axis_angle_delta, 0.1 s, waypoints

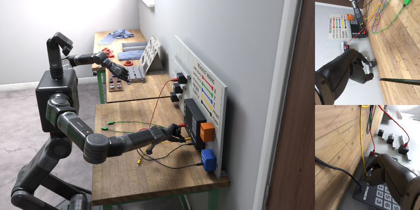R 613 -244 64, 87 0 -49, 0 100 0, 4, tips 15 34 124, 16 60 125, 6 44 74, -10 40 66, -21 39 59. L 373 327 194, 66 24 -71, -35 94 0, 19, tips 15 -23 125, 15 -70 126, 7 -44 74, -10 -40 66, -22 -39 59. Base. Camera 291 -1503 908, 14 89 -44, 99 -17 -3

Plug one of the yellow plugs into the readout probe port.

right position: 0.0 0.0 0.0; rotation: -0.04 1.00 -0.01 0.3; gripper: 0.0; thumb: 0.0 0.4 0.0; index: 0.1 -0.4 0.0; middle: 0.0 0.0 -0.1; little: 0.0 0.0 0.0
left position: 0.0 -0.1 0.0; rotation: 0.01 0.03 -1.00 0.3; thumb: 0.0 0.0 0.0; index: 0.0 0.0 0.0; middle: 0.0 0.0 -0.1; ring: 0.0 0.0 -0.1; little: 0.0 0.0 0.0
base: 0.1 0.1 0.0
